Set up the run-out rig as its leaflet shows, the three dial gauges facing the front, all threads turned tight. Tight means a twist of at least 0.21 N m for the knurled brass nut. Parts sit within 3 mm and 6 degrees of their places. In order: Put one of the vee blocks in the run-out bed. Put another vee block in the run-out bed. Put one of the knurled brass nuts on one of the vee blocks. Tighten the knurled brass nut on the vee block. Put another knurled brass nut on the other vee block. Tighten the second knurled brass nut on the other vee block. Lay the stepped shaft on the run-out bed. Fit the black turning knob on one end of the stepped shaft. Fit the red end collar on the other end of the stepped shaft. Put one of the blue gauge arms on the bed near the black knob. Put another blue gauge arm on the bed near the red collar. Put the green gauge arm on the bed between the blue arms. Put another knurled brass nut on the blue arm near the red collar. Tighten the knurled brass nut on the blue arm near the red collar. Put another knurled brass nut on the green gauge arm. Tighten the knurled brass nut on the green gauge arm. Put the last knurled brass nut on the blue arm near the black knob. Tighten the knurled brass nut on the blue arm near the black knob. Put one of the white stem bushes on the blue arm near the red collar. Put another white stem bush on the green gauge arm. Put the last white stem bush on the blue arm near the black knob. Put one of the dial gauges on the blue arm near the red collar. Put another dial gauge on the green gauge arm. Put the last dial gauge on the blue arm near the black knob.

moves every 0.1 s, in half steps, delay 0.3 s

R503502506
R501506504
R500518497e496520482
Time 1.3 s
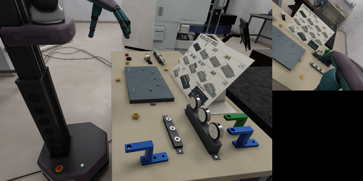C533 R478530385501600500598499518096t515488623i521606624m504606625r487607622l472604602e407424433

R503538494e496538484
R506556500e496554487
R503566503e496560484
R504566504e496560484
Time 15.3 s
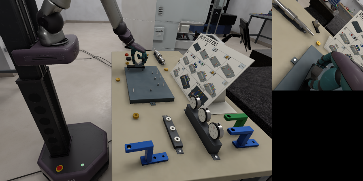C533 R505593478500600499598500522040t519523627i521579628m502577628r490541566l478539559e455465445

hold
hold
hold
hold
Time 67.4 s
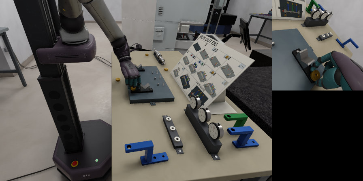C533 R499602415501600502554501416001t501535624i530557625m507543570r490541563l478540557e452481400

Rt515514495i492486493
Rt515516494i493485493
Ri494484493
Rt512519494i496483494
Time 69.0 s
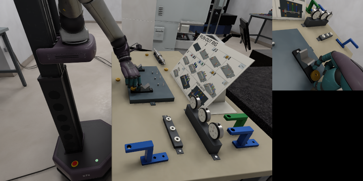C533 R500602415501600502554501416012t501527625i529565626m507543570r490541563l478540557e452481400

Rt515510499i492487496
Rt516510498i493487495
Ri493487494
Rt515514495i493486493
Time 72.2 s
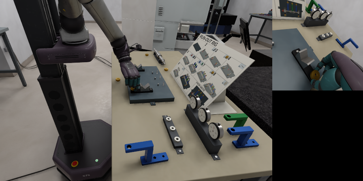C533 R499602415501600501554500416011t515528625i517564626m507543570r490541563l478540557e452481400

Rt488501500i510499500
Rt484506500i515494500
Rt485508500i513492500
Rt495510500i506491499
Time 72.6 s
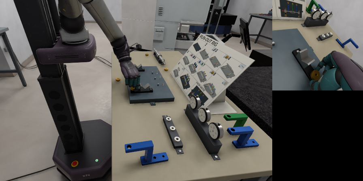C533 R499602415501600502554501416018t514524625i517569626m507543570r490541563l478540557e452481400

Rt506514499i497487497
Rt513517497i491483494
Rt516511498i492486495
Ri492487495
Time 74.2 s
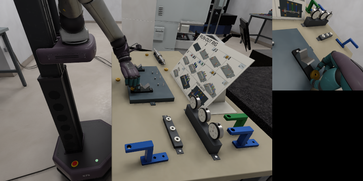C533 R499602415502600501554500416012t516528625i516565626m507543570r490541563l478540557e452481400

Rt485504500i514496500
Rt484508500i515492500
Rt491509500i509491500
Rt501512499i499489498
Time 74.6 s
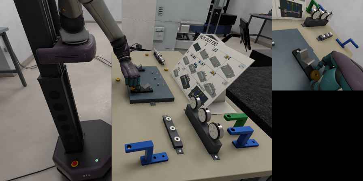C533 R499602415501600502554501416017t511524624i520568626m507543570r490541563l478540557e452481400

Rt511516498i492485495
Rt514516498i491483494
Rt515510499i492487495
Rt515510499
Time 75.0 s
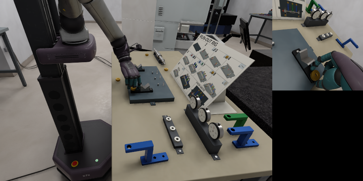C533 R499602415501600502554501416003t499533624i531559626m507543570r490541563l478540557e452481400

Rt515511497i492487494
Rt515513496i493486494
Rt514515495i493485493
Rt514517494i494484493
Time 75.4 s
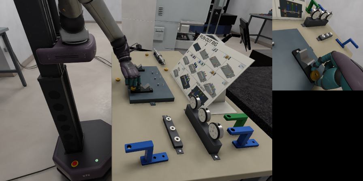C533 R499602415502600502554500416004t503533625i528560626m507543570r490541563l478540557e452481400

Ri495483493
Rt511519493
Rt509520493i499482494
Rt502499499i498502500
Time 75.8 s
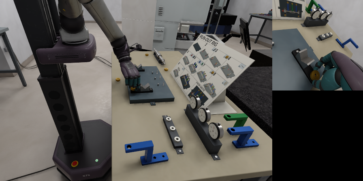C533 R499602415501600502554500416010t511528625i520563626m507543570r490541563l478540557e452481400

Rt501496500i499505500
Rt499496500
Rt493498500i505502500
Rt487502500i512498500
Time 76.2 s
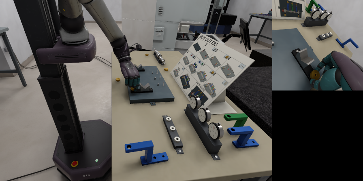C533 R499602415501600501554500416013t517527625i515565626m507543570r490541563l478540557e452481400

Rt483506500i515494500
Rt488509500i512492500
Rt497510500i504490499
Rt508514499i495486497
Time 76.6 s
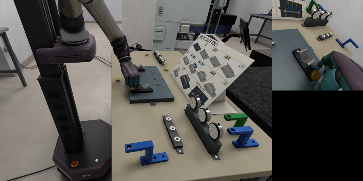C533 R499602415501600502554501416016t507525625i523567626m507543570r490541563l478540557e452481400

Rt514517497i491483494
Rt515511498i492487495
hold
Rt515511498i492487494
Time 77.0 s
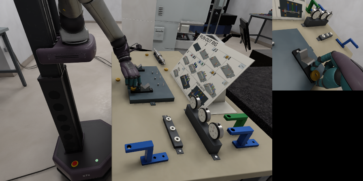C533 R499602415501600502554501416002t500534625i531558625m507543570r490541563l478540557e452481400

Rt514513497
Rt514514495i492485493
Rt514516494
Rt513518493i494484493
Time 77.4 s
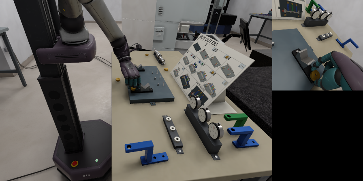C533 R499602415502600502554500416004t504532625i528560626m507543570r490541563l478540557e452481400

Rt512519493
Ri498482494
Rt503500500i498501500
Rt501497500i499504500
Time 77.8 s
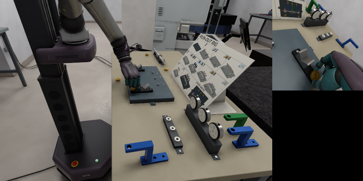C533 R499602415501600502554500416011t512528625i518564626m507543570r490541563l478540557e452481400

Rt500496500i500504500
Rt496497500i503503500
Rt489500500i509500500
Rt484505500i514495500
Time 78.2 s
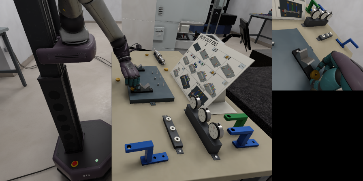C533 R499602415502600501554500416014t517526625i515566626m507543570r490541563l478540557e452481400

Rt484508500i514492500
Rt492509499i507491499
Rt504513499i498488498
Rt513516498i492484495
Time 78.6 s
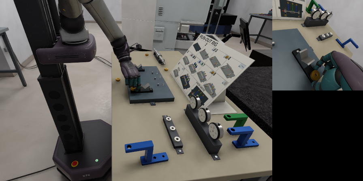C533 R499602415501600502554501416013t504526625i527566626m507543570r490541563l478540557e452481400

Rt514516497i491483494
Rt515510499i492487495
Rt515510498
Rt515511497i492486494
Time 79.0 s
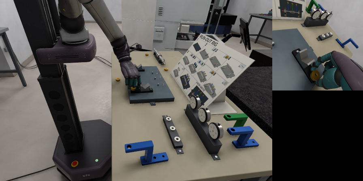C533 R499602415501600502554501416000t501535624i530558625m507543570r490541563l478540557e452481400

Rt515513496
Rt515515495i493485493
Rt514517494i494484493
Rt513518494i495483493
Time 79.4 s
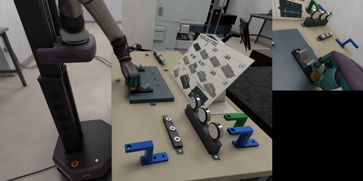C533 R500602415502600502554500416006t505531625i526561626m507543570r490541563l478540557e452481400

Rt511520493
hold
R506504506t502498500i498503500
Rt501496500i498505500
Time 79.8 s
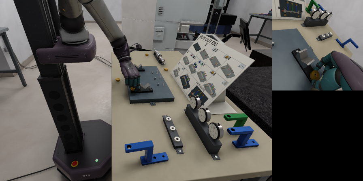C533 R499602415502600501554500416011t513528625i518564626m507543570r490541563l478540557e452481400

Rt499496500i500504500
Rt493498499i506501499
Rt486502500i513497500
Rt483507500i515494500
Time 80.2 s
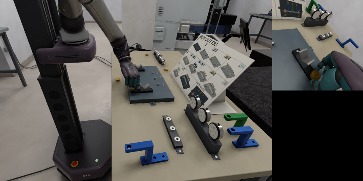C533 R499602415502600502554500416015t516525625i515568626m507543570r490541563l478540557e452481400

Rt488509500i510492500
Rt499512499i501490498
Rt510515498i494485496
Rt514516497i491483494
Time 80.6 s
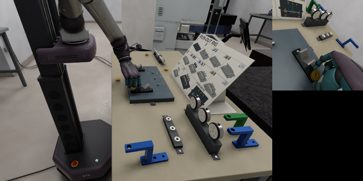C533 R499602415501600502554501416011t501527625i530564626m507543570r490541563l478540557e452481400

Rt515510499i492487496
Rt515510499i492487495
Rt515511498
Rt514513496i493486493
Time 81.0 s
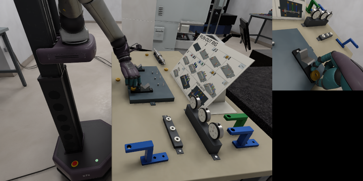C533 R499602415501600502554501416000t501535624i530558625m507543570r490541563l478540557e452481400

Rt514515495i493485493
Rt514516494
Rt513518494i495483494
hold
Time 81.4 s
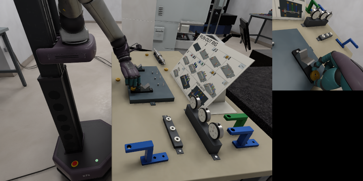C533 R499602415502600502554500416006t505531625i526561626m507543570r490541563l478540557e452481400

Rt510520494
Rt503499499i498501499
Rt501496499i498504499
Rt500496499i498504499
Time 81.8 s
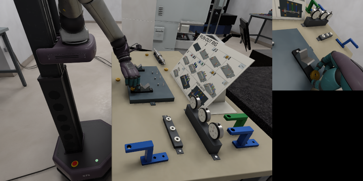C533 R499602415501600501554500416011t514528625i517564626m507543570r490541563l478540557e452481400

Rt496497500i504502500
R506504503t489501500i511499500
Rt484505500i515495500
Rt485508500i513492500
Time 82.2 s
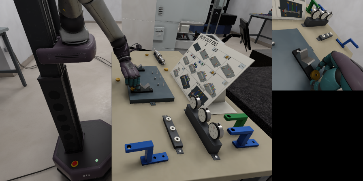C533 R499602415501600502554501416016t516525624i515568625m507543570r490541563l478540557e452481400

Rt494510500i505491500
Rt506514499i497487498
Rt513517498i491483495
Rt516511499i492487495
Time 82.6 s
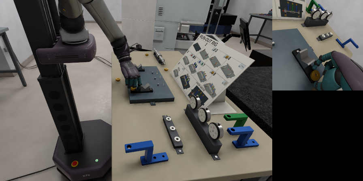C533 R500602415501600502554501416009t499529625i531563625m507543570r490541563l478540557e452481400

hold
Rt515511498
Rt514513497i493486494
Rt514514495i492486493
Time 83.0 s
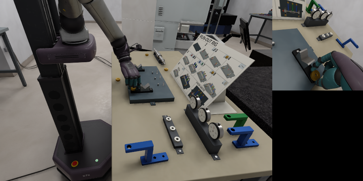C533 R500602415501600502554501416001t501535625i529558626m507543570r490541563l478540557e452481400

Rt514515494
Rt514517494i494484493
Rt512519494
Rt511520494i498482494
